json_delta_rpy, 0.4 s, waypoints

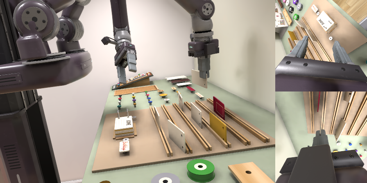R 567 -80 138, 1 7 -100, -98 -22 -3, 2. L 289 -41 169, -2 -71 -70, -52 61 -60, 70. Base. Camera 275 -832 292, 5 97 -23, 99 -9 -12

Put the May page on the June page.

{"right": {"position": {"x": -72.6, "y": -6.3, "z": 0.2}, "rotation": {"roll": 11.8, "pitch": -1.9, "yaw": 23.0}, "grip": 0.00}, "left": {"position": {"x": -0.2, "y": -0.7, "z": 0.0}, "rotation": {"roll": 2.6, "pitch": -18.4, "yaw": -18.8}}, "base": {"forward": 0.0, "left": 0.1, "turn_left": 0.0}}
